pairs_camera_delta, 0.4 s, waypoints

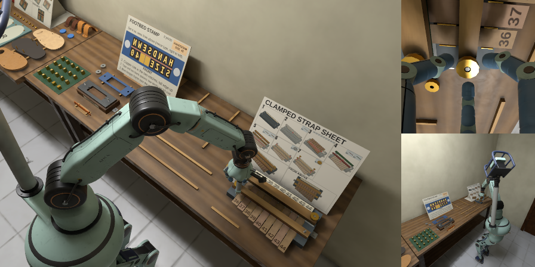R 144 191 1196, 1 61 79, -91 33 -25, 41, tips 0 -28 146, 25 14 147, -25 14 147. Base. Camera 1954, 0 -61 -79

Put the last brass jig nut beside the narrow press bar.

position x=-8 y=-47 z=+6 rotation rx=-0.4 ry=-14.9 rz=-19.2 grip=+1 thumb thumb_x=+0 thumb_y=-1 thumb_z=+0 index index_x=+0 index_y=+0 index_z=+0 middle middle_x=+0 middle_y=+0 middle_z=+0 | base forward=+0 left=+0 turn_left=+0.0
